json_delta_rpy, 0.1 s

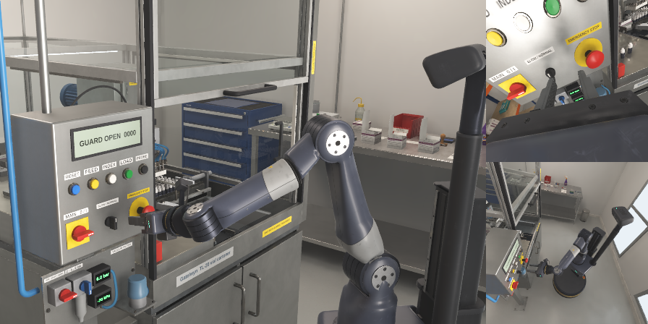R 621 -111 1166, 59 -77 -24, -80 -59 -9, 42. Camera 604 1168 1656, -17 -95 -26, -98 17 3

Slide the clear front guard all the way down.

{"arm": {"position": {"x": -16.3, "y": -12.0, "z": 8.8}, "rotation": {"roll": 6.0, "pitch": 0.7, "yaw": -3.6}}}
